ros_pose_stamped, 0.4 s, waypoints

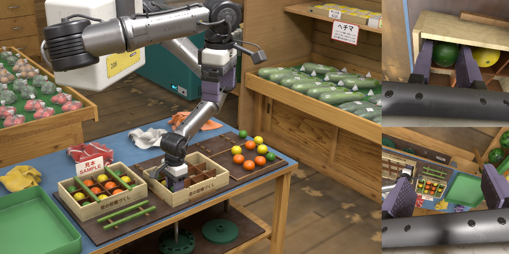R 537 -313 608, 0 0 -100, 0 -100 0, 94. L 256 17 67, 0 0 -100, -86 50 0, 35. Base. Camera 901 -1306 1019, -36 82 -44, 92 40 0
right_pose: {position: {x: 0.5367, y: -0.3130, z: 0.6081}, orientation: {x: 1.000, y: 0.000, z: 0.000, w: 0.000}}
right_gripper: {position: 0.0940}
left_pose: {position: {x: 0.2556, y: 0.0173, z: 0.0674}, orientation: {x: 0.499, y: -0.867, z: 0.000, w: 0.000}}
left_gripper: {position: 0.0350}
base: {forward: 0.0000, left: 0.0000, turn_left: 0.000}

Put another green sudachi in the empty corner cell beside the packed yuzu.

left_pose: {position: {x: 0.2557, y: 0.0174, z: 0.0678}, orientation: {x: 0.499, y: -0.867, z: 0.000, w: 0.001}}
left_gripper: {position: 0.0390}
base: {forward: -0.0001, left: -0.0002, turn_left: 0.000}
